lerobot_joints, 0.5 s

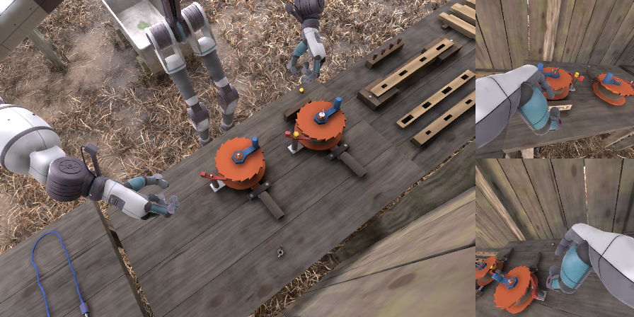R joints 48 79 -48 100 125 -30 4, 655 -392 213, 1 75 -66, 100 -1 0, 16, tips 24 32 133, 26 84 135, 9 54 93. L joints 19 72 -38 131 26 -27 88, 502 193 118, 8 -65 -75, -100 -7 -5, 14, tips 24 -34 133, 26 -82 136, 8 -54 93. Torso joints 528. Base. Camera 1024 -332 910, -43 18 -88, 57 81 -11
{"right_j1.pos": 47.6, "right_j2.pos": 78.5, "right_j3.pos": -47.6, "right_j4.pos": 99.7, "right_j5.pos": 125.2, "right_j6.pos": -30.2, "right_j7.pos": 4.3, "right_grip.pos": 14, "right_thumb_x.pos": 24.2, "right_thumb_y.pos": 32.4, "right_thumb_z.pos": 133.2, "right_index_x.pos": 25.7, "right_index_y.pos": 84.3, "right_index_z.pos": 134.9, "right_middle_x.pos": 8.6, "right_middle_y.pos": 54.3, "right_middle_z.pos": 92.7, "left_j1.pos": 19.5, "left_j2.pos": 71.9, "left_j3.pos": -37.6, "left_j4.pos": 130.6, "left_j5.pos": 25.8, "left_j6.pos": -27.4, "left_j7.pos": 87.7, "left_grip.pos": 12, "left_thumb_x.pos": 23.9, "left_thumb_y.pos": -33.8, "left_thumb_z.pos": 133.0, "left_index_x.pos": 25.6, "left_index_y.pos": -82.5, "left_index_z.pos": 135.6, "left_middle_x.pos": 8.4, "left_middle_y.pos": -54.0, "left_middle_z.pos": 92.9, "t1.pos": 528.3, "forward.pos": 0.0, "left.pos": 0.0, "turn_left.pos": 0.0}

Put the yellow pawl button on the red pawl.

{"right_j1.pos": 47.6, "right_j2.pos": 78.5, "right_j3.pos": -47.7, "right_j4.pos": 99.6, "right_j5.pos": 125.1, "right_j6.pos": -30.4, "right_j7.pos": 4.4, "right_grip.pos": 14, "right_thumb_x.pos": 24.3, "right_thumb_y.pos": 31.8, "right_thumb_z.pos": 133.2, "right_index_x.pos": 25.7, "right_index_y.pos": 84.2, "right_index_z.pos": 134.8, "right_middle_x.pos": 8.6, "right_middle_y.pos": 54.5, "right_middle_z.pos": 92.2, "left_j1.pos": -0.8, "left_j2.pos": 69.4, "left_j3.pos": -24.4, "left_j4.pos": 124.6, "left_j5.pos": 9.6, "left_j6.pos": -20.2, "left_j7.pos": 103.4, "left_grip.pos": 12, "left_thumb_x.pos": 24.0, "left_thumb_y.pos": -33.8, "left_thumb_z.pos": 133.8, "left_index_x.pos": 25.3, "left_index_y.pos": -82.5, "left_index_z.pos": 135.5, "left_middle_x.pos": 8.4, "left_middle_y.pos": -54.0, "left_middle_z.pos": 93.1, "t1.pos": 528.3, "forward.pos": 0.2, "left.pos": -0.1, "turn_left.pos": 0.0}
